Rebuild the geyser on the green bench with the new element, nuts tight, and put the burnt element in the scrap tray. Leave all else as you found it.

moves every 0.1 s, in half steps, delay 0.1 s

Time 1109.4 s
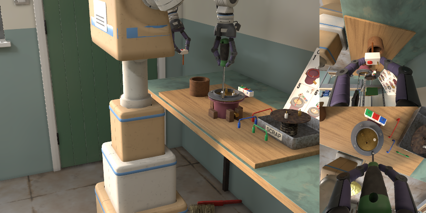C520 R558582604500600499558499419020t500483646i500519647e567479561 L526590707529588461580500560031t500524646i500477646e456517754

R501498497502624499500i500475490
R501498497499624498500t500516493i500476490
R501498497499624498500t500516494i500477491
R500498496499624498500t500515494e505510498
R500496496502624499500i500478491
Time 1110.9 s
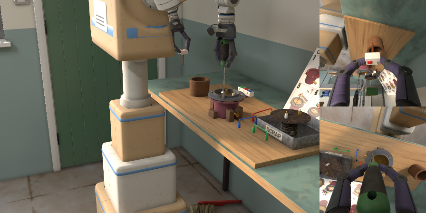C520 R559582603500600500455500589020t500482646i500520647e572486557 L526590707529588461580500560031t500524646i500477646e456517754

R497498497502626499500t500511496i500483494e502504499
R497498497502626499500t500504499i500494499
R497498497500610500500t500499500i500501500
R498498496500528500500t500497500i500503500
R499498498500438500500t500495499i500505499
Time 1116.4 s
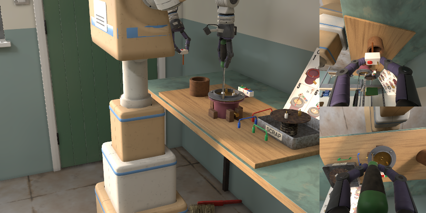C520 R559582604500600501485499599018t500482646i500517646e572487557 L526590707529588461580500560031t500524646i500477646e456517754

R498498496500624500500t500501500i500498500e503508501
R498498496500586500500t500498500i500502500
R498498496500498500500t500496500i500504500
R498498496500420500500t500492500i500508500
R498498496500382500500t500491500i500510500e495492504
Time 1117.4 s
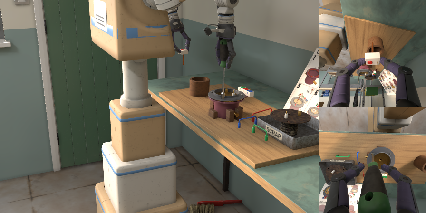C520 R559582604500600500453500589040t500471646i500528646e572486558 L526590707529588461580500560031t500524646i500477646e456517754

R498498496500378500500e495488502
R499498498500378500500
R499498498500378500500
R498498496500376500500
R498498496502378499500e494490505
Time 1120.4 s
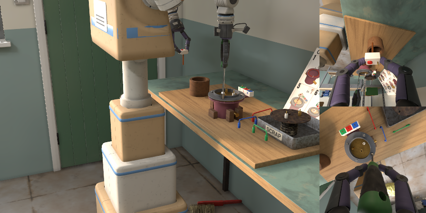C520 R559582603501600500481500402022t500481645i500519646e569480560 L526590707529588461580500560031t500524646i500477646e456517754

R499498498500622500500e504508500
R498498496499624498500
R497496497499622498500
R497498497500622500500
R499498498502624499500e504508498
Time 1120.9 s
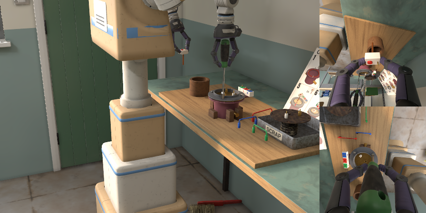C520 R559582603500600499405500469021t500481645i500519646e570483559 L526590707529588461580500560031t500524646i500477646e456517754

R499498498502622499500
R498498496500622500500
R498498496500624500500
R498496496500624500500e501508502
R498498496500622500500
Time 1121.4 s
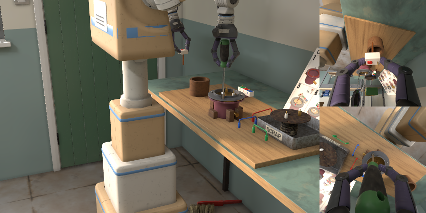C520 R559582603500600499429500571021t500481645i500519646e572486558 L526590707529588461580500560031t500524646i500477646e456517754

R497498497500622500500
R497498499500622500500
R499496498499624498500t500508498i500489497e503510503
R499498498500624500500t500501500i500498500
R498498496500586500500t500498500i500502500
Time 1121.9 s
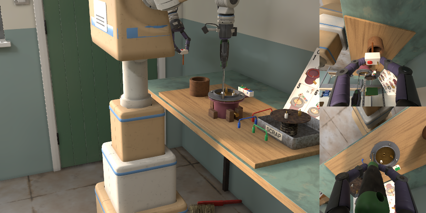C520 R559582604499600499529501596022t500481646i500519646e572488558 L526590707529588461580500560031t500524646i500477646e456517754

R498498496500500500500t500496500i500504500e498496501
R498498496502420499500t500493500i500507500e494488505
R498498496502382499500t500493500i500507500
R498496496500380500500i500505500
R498498496500378500500i500502500
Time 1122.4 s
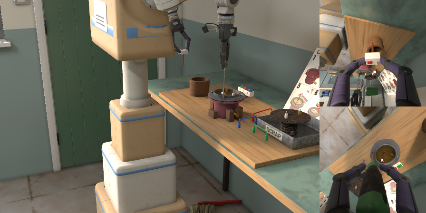C520 R559582603500600500519500598036t500473646i500526646e572488557 L526590707529588461580500560031t500524646i500477646e456517754

R499498498500376500500e494488507
R499498498500378500500
R499496498500380500500
R498496496500378500500
R498498496500376500500e495490504
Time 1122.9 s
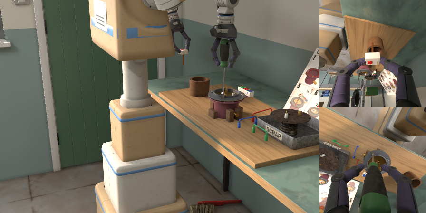C520 R559582604500600499423500563040t500471646i500528646e571485558 L526590707529588461580500560031t500524646i500477646e456517754

R498498496500378500500
R498498496500380500500
R498498496500378500500e495490504
R498498496500378500500
R498498496500376500500
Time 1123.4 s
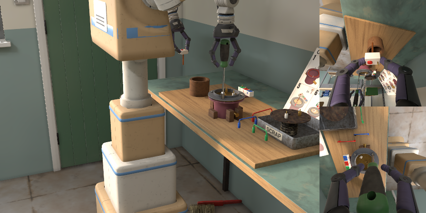C520 R559582603500600499408500462040t500471646i500528646e570483559 L526590707529588461580500560031t500524646i500477646e456517754

R497498499501376502500e495492504
R499498498501378502500
R498498496500378500500
R498498496500378500500
R498498496500380500500e494488505
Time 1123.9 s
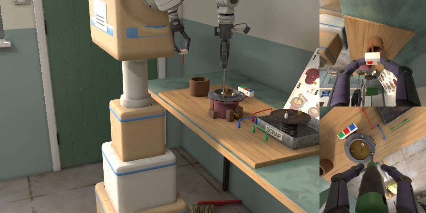C520 R559582603500600499492499400040t500471646i500528646e569481560 L526590707529588461580500560031t500524646i500477646e456517754

R498498496500378500500
R499496498500380500500t500505500i500496500
R499498498501378502500
R498498496501396502500t500505500i500496500e495492502
R498498496500438500500t500505500i500496500
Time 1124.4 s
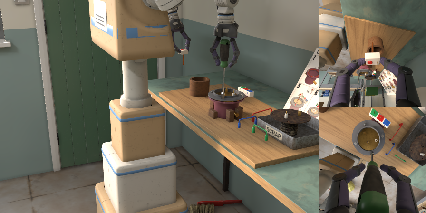C520 R559582603500600499583499444034t500475646i500525646e567478561 L526590707529588461580500560031t500524646i500477646e456517754

Rt500505500i500496500
Rt500505500i500496500
Rt500505500i500496500
R498498496503518501500t500502499i500497499
R498498496501562502500t500506497i500489496
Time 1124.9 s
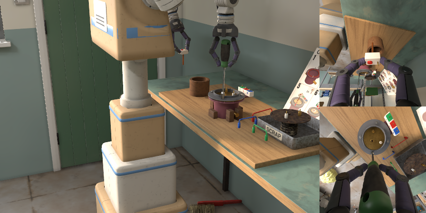C520 R559582603500600499595499469024t500481646i500522647e567477562 L526590707529588461580500560031t500524646i500477646e456517754

R498498496500602500500t500511495i500482493
R499498498500620500500t500513495i500481493
R497498499500622500500e505508498
R497498499500622500500
R497496499500624500500
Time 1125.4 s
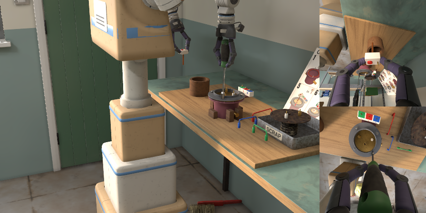C520 R559582603499600500543500410021t500481645i500520646e568480560 L526590707529588461580500560031t500524646i500477646e456517754

R499496498500624500500
R499498498500622500500e505508496
R499498498500622500500
R498498496500624500500
R498498496500624500500
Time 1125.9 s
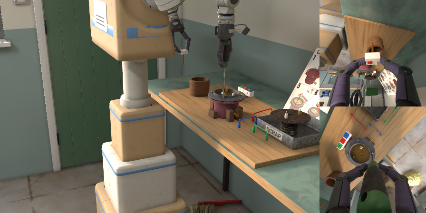C520 R559582604499600501441500419021t500481645i500520646e570482559 L526590707529588461580500560031t500524646i500477646e456518754

R499498498501622502500e504508498
R501498497501620502500
R500496496500622500500
R498496496500620500500
R498498496500622500500e503508501
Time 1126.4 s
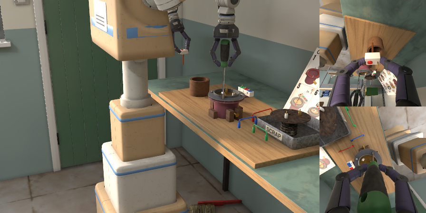C520 R559582604499600501401499513021t500481645i500520646e571485557 L526590707529588461580500560031t500524646i500477646e456517754

R498498496500622500500
R498498496500624500500
R498498496501624502500e503508501
R498498496501624502500
R498496496500622500500
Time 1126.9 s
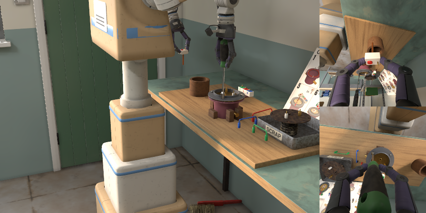C520 R559582604500600501465499594021t500482645i500520646e572487557 L526590707529588461580500560031t500524646i500477646e456517754

R498496496500624500500t500507498i500489497
R498498496500622500500t500501500i500498500e503508501
R498498496500586500500t500498500i500502500
R497498497500498500500t500496500i500504500
R497498497500420500500t500492500i500507500
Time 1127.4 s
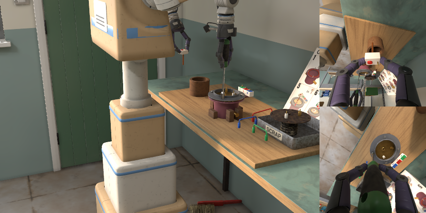C520 R559582603501600500560499580024t500480646i500521646e572488557 L526590707529588461580500560031t500524646i500477646e456518754

R498498496500384500500t500492500e496492502
R499498498500380500500t500495500
R499498498500378500500
R498498496500380500500e496490502
R498498496500380500500
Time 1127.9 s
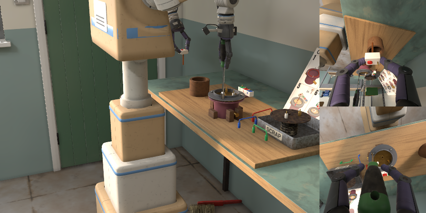C520 R559582604500600501475499597039t500472646i500528646e572487557 L526590707529588461580500560031t500524646i500477646e456517754

R497496499500378500500
R499498498500378500500
R499498498500376500500e494490507
R498498496499378498500
R498496496501380497500
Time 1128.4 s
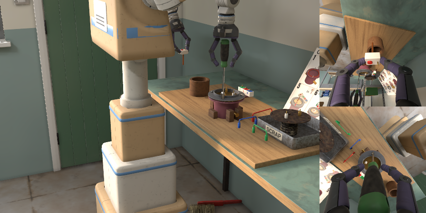C520 R559582604499600501403499525039t500472646i500528646e571485558 L526590707529588461580500560031t500524646i500477646e456517754

R497498497502380499500
R498498496500380500500e495490504
R498498496500380500500
R499498498500380500500
R498498496502376499500e494490505
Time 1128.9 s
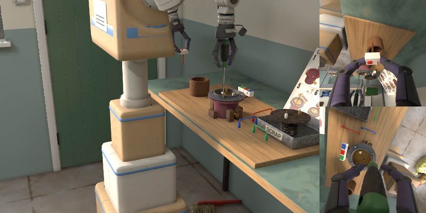C520 R559582604500600500431500428039t500472646i500528646e570482559 L526590707529588461580500560031t500524646i500477646e456517754

R498498496501378497500
R498496496502378499500
R498498496500378500500
R499498498500382500500
R499498498500378500500t500505500i500495500e493488508
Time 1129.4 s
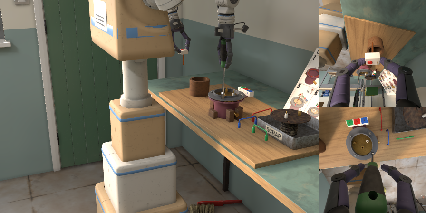C520 R559582603500600500530501405039t500472646i500528646e569480559 L526590707529588461580500560031t500524646i500477646e456517754

R498498496502378499500
R498498496502398499500t500505500
R498498496500440500500t500505500i500495500
Rt500505500i500495500
Rt500505500
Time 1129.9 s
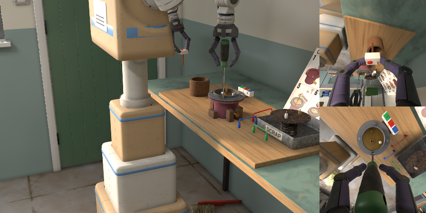C520 R559582604500600500593501464028t500478646i500523646e567478560 L526590707529588461580500560031t500524646i500477646e456517754

Rt500505500i500495500
R499498498502518499500t500502499i500497499
R498498496502562499500t500505498i500490497
R498498496500602500500t500508497i500486495e504506498
R497498497500618500500t500507497i500489496
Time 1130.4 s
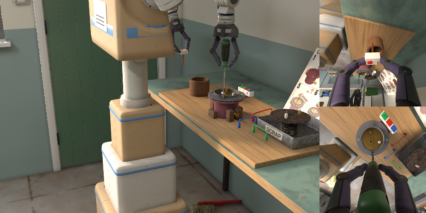C520 R559582604500600501586501449022t500481646i500520647e568479560 L526590707529588461580500560031t500524646i500477646e456517754

R497498499500620500500t500507498i500490497
R497498497502622499500i500491497
R498496496502620499500t500506498i500492497e505506496
R498498496501620502500i500492498
R499498498501620502500
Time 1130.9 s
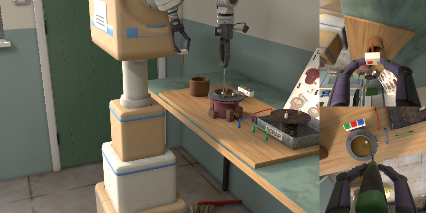C520 R559582604501600501497501400021t500481646i500519646e569481559 L526590707529588461580500560031t500524646i500477646e456517754

R499498498500620500500i500493498e504508500
R499498498500622500500t500505498
R498498496500622500500
R498498496502622499500e503508501
R498498496502620499500
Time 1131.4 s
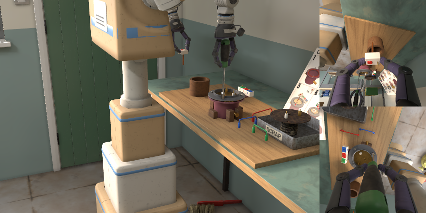C520 R559582604501600501411501454021t500481646i500519647e570483559 L526590707529588461580500560031t500524646i500477646e456517754

R499496498500622500500
R499498498501622502500
R498498496501620502500e503506501
R498498496502622499500
R498498496500618500500
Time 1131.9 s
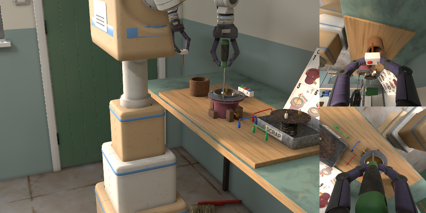C520 R559582604501600500417500556021t500481646i500519646e571485558 L526590707529588461580500560031t500524646i500477646e456517754

R498498496500620500500
R498498496501622502500e504508498
R498498496502622499500
R498498496502624499500t500503499i500496499
R498498496500620500500t500501500i500499500
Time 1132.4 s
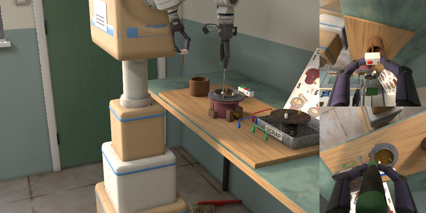C520 R559582604501600500509500600021t500481646i500519646e572487558 L526590707529588461580500560031t500524646i500477646e456517754

R499498498501586502500t500498500i500502500
R499498498501498502500t500496500i500504500e497496499
R498498496500420500500t500492500i500508500
R497496497502384499500t500492500
R497496497502380499500
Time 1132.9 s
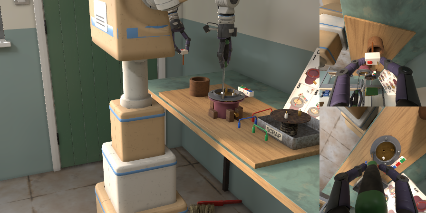C520 R559582604500600500539500592029t500477646i500523647e572488558 L526590707529588461580500560031t500524646i500477646e456518754

R498498496500378500500t500498500e497490503
R499498498499378498500
R499498498499378498500
R498498496500378500500
R498498496500382500500e495490502
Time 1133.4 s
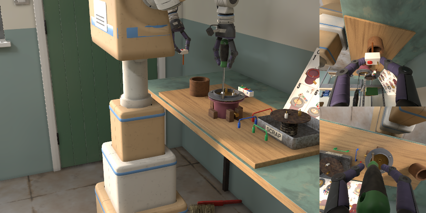C520 R559582604501600500438500579040t500472646i500528647e571486558 L526590707529588461580500560031t500524646i500477646e456517754

R498498496500380500500
R499498498499378498500
R498498496499378498500
R499498498500380500500e495490504
R498498496500378500500
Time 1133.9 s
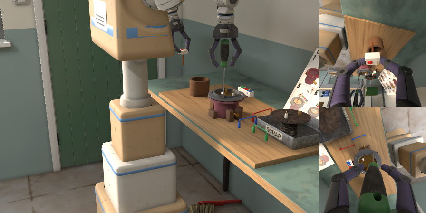C520 R559582604501600500401501485040t500472646i500528647e570484559 L526590707529588461580500560031t500524646i500477646e456517754

R498496496500378500500
R497498497500382500500e494490505
R499498498499378498500
R498498496499380498500
R498496496500380500500
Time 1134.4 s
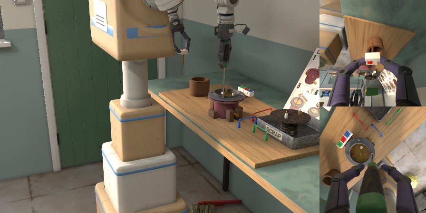C520 R559582604500600500466500406040t500472646i500528647e569481560 L526590707529588461580500560031t500524646i500477646e456517754

R498498496500378500500e496492502
R498498496500380500500
R498498496500380500500
R498498496500380500500e494490505
R499498498500398500500t500505500i500494500
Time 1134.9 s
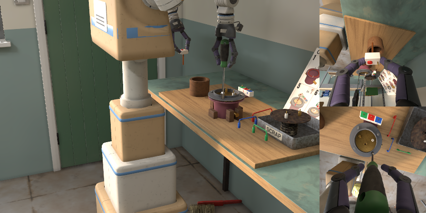C520 R559582604500600500566500425040t500472646i500528647e568479560 L526590707529588461580500560031t500524646i500477646e456517754

R499498498500442500500
R498498496500480500500t500505500
R498498496t500505500i500494500
Rt500505500i500494500
Rt500505500i500494500
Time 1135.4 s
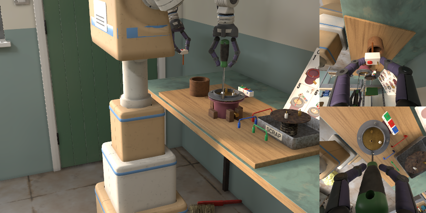C520 R559582604500600500593500463027t500478646i500522647e567477561 L526590707529588461580500560031t500524646i500477646e456517754

Rt500501500i500498499
Rt500504498i500493497
R498500496t500505498i500492497
R498508496t500506498i500491497
R498510496i500492498
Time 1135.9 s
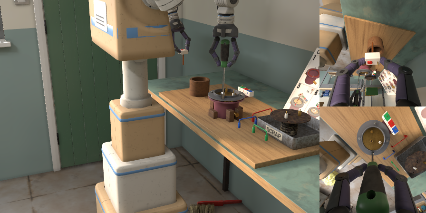C520 R559582604500600500593500463022t500480646i500519646e567478561 L526590707529588461580500560031t500524646i500477646e456517754

R498508496
hold
hold
R498502496500526500500t500508498i500489497
R498498496500552500500t500515494i500478491
R498498496502566499500t500524489i500466482
